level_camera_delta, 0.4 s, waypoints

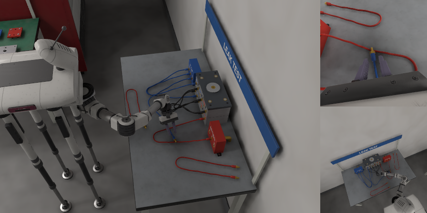R 52 1572 1106, 24 76 -60, -93 0 -38, 29. Base. Camera 1621, -1 76 64, 100 2 0

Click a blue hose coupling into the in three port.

R511536477500500501496 B500500500
